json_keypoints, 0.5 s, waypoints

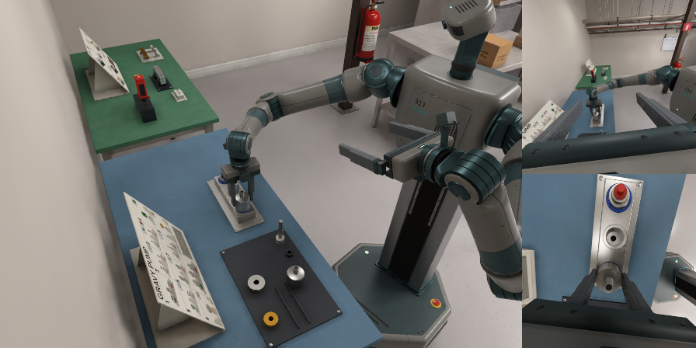R 576 -407 81, 0 0 -100, -96 28 0, 56. L 547 37 577, -24 -92 -31, -97 22 9, 128. Base. Camera 1185 405 1076, -49 -57 -65, -75 66 -1
{"right": {"points": [576.0, -407.1, 200.8, 612.4, -417.6, 80.8, 539.6, -396.4, 80.8]}, "left": {"points": [575.7, 147.0, 613.7, 475.4, 52.8, 583.0, 619.2, 20.2, 570.0]}, "base": [0.0, 0.0, 0.000]}

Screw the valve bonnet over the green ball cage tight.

{"right": {"points": [575.5, -406.5, 200.8, 604.8, -420.1, 80.8, 546.1, -392.6, 80.8]}, "left": {"points": [575.2, 147.6, 613.8, 474.9, 53.4, 583.1, 618.6, 20.7, 570.3]}, "base": [-0.3, -0.2, 0.000]}
